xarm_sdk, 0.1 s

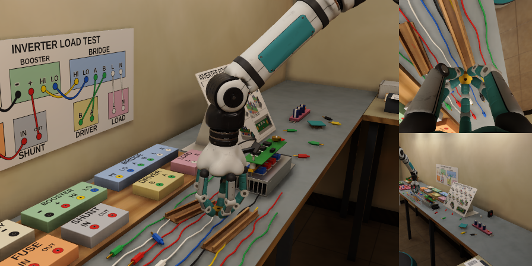R 521 441 76, 1 0 -100, -22 98 0, 22, tips 0 -19 146, 18 -6 146, 11 15 146, -11 15 146, -19 -6 146. Base. Camera 168 1255 523, 43 -85 -30, -89 -46 5
arm.set_servo_cartesian([520.7, 441.1, 76.1, 180.0, 0.3, -167.3])
arm.set_gripper_position(116)
arm.move_thumb(0.0, -19.0, 145.8)
arm.move_index(18.3, -5.9, 146.0)
arm.move_middle(11.4, 15.4, 145.7)
arm.move_ring(-11.0, 14.5, 145.6)
arm.move_little(-18.5, -5.9, 146.0)
base.move(0.0, 0.0, 0.0)

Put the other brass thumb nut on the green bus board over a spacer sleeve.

arm.set_servo_cartesian([523.0, 408.9, 73.8, 179.9, -0.3, -158.3])
arm.set_gripper_position(38)
arm.move_thumb(0.0, -11.5, 142.0)
arm.move_index(7.6, -3.2, 140.3)
arm.move_middle(4.6, 6.6, 140.0)
arm.move_ring(-4.9, 6.6, 140.6)
arm.move_little(-7.7, -2.1, 140.1)
